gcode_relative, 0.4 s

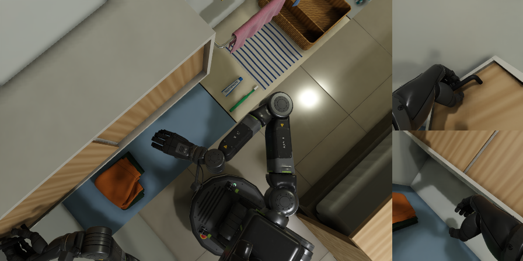R 513 -159 223, 58 11 -81, 79 15 59, 44, tips 14 17 124, 21 76 125, 4 76 125, -13 77 122, -28 80 110. L 675 252 472, 100 0 0, 0 -100 1, 16, tips 14 -31 124, 21 -63 125, 4 -63 125, -12 -63 122, -28 -66 109. Base. Camera 375 -176 1179, 6 -10 -99, -84 -54 0

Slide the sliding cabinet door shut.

T2 G91 G1 X0.1 Y-0.6 Z-0.1 A0.0 B0.0 C0.0 S24.5
T2 M100 (thumb) 0.8 3.2 -0.1
T2 M100 (index) -0.1 -1.7 0.5
T2 M100 (middle) 0.0 -2.8 0.4
T2 M100 (ring) 0.0 -1.8 0.0
T2 M100 (little) 0.0 -2.4 0.0
